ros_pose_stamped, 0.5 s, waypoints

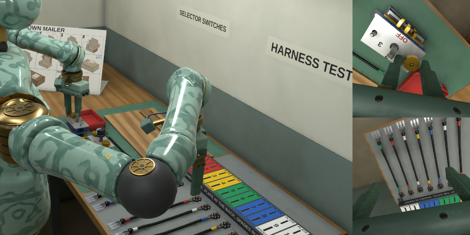R 381 -321 234, 0 0 -100, 0 100 0, 110. L 335 342 120, -1 -1 -100, -50 86 -1, 31. Base. Camera -77 -1044 764, 47 78 -41, 87 -49 6
right_pose: {position: {x: 0.3806, y: -0.3215, z: 0.2336}, orientation: {x: 0.002, y: 1.000, z: 0.001, w: 0.000}}
right_gripper: {position: 0.1100}
left_pose: {position: {x: 0.3348, y: 0.3421, z: 0.1203}, orientation: {x: 0.260, y: -0.965, z: 0.004, w: 0.004}}
left_gripper: {position: 0.0313}
base: {forward: 0.0000, left: 0.0000, turn_left: 0.000}

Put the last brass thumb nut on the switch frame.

right_pose: {position: {x: 0.3805, y: -0.3214, z: 0.2336}, orientation: {x: 0.002, y: 1.000, z: 0.001, w: 0.000}}
left_pose: {position: {x: 0.3347, y: 0.3425, z: 0.1195}, orientation: {x: -0.320, y: -0.947, z: 0.006, w: 0.003}}
base: {forward: -0.0001, left: -0.0001, turn_left: 0.000}
